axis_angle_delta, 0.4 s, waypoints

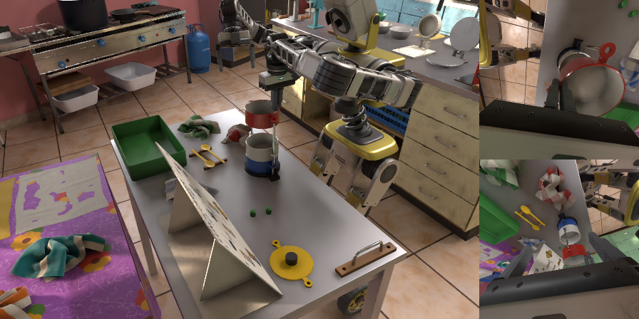R 332 -283 309, 11 41 -91, -97 26 0, 110. L 304 -51 234, -1 0 -100, 100 -1 -1, 5. Base. Camera 904 879 757, -36 -75 -56, -89 46 -4

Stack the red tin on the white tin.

right position: 0.0 0.0 0.0
left position: 0.0 0.0 -0.5; rotation: -0.21 -0.98 -0.05 0.2; gripper: 0.0
